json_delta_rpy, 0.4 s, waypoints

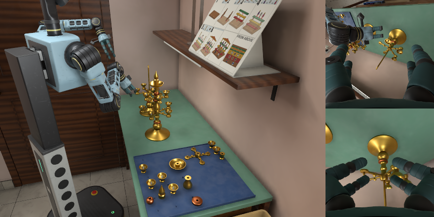R 470 5 184, 48 -9 -88, 20 98 1, 39, tips 19 -27 112, 19 27 112, -19 27 111, -19 -27 111. L 460 201 420, -2 -59 -81, 56 66 -50, 112, tips 19 66 131, 19 -66 131, -19 -66 131, -19 66 131. Base. Camera -369 -1130 782, 63 63 -45, 71 -71 -1

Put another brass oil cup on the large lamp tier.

{"right": {"position": {"x": -102.3, "y": -123.8, "z": -51.3}, "rotation": {"roll": 0.9, "pitch": 7.7, "yaw": -23.9}, "grip": 0.35, "thumb": {"thumb_x": 0.0, "thumb_y": 0.0, "thumb_z": 0.1}, "index": {"index_x": 0.0, "index_y": 0.8, "index_z": 0.1}, "middle": {"middle_x": 0.0, "middle_y": 0.3, "middle_z": 0.1}, "ring": {"ring_x": 0.0, "ring_y": -0.3, "ring_z": 0.1}}, "left": {"position": {"x": -0.2, "y": -0.6, "z": 0.2}, "rotation": {"roll": 0.1, "pitch": 0.0, "yaw": 0.0}}, "base": {"forward": -0.1, "left": -0.1, "turn_left": 0.0}}
